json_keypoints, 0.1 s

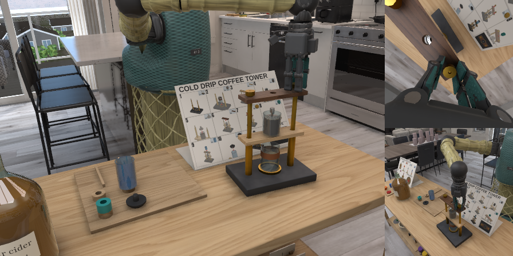R 877 -115 304, 0 0 -100, -35 94 0, 30. Camera 1494 -893 571, -77 51 -38, 57 82 -5
{"arm": {"points": [877.8, -115.8, 423.8, 886.2, -138.7, 303.7, 868.6, -92.2, 303.9]}}

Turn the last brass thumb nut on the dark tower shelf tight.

{"arm": {"points": [877.3, -115.1, 424.1, 883.2, -131.7, 304.0, 870.7, -98.0, 304.2]}}
